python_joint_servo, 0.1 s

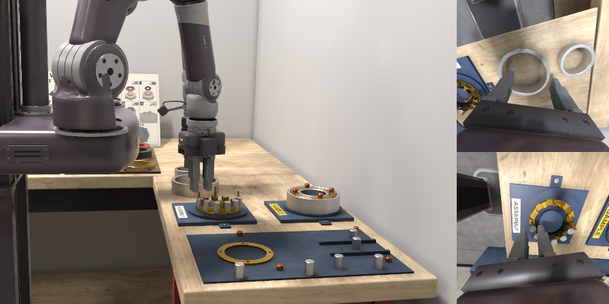R joints -39 15 40 110 0 14 113, 291 -3 75, 1 1 -100, 96 26 1, 22. L joints 11 16 34 124 1 7 -36, 309 237 80, 0 0 -100, 41 91 0, 73. Torso joints 715. Base. Camera 108 -1194 390, 20 96 -19, 98 -19 4
right.servo_j([-0.675, 0.267, 0.704, 1.919, 0.006, 0.243, 1.974])
right.gripper.move(0.022)
left.servo_j([0.191, 0.272, 0.585, 2.162, 0.017, 0.124, -0.629])
left.gripper.move(0.073)
torso.move(0.715)
base.move(0.000, 0.000, 0.000)

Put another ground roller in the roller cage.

right.servo_j([-0.569, 0.282, 0.679, 1.886, 0.010, 0.286, 1.864])
right.gripper.move(0.025)
left.servo_j([0.190, 0.273, 0.585, 2.161, 0.017, 0.124, -0.627])
